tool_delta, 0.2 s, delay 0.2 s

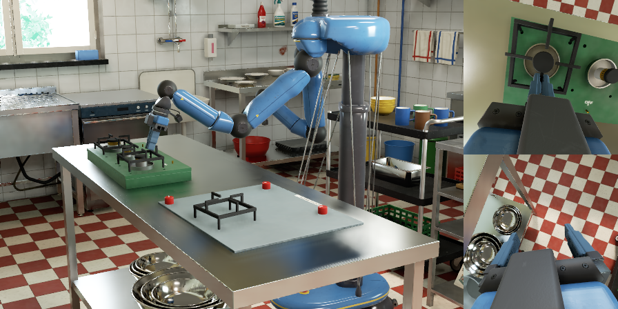R 39 615 3155, -48 83 29, 52 0 86, 94. L -315 520 2389, -30 94 -16, -46 0 89, 6. Base. Camera 650, 0 23 97, 100 1 0

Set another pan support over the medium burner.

R500501500500500500500 L495500502500501501494 B500500500
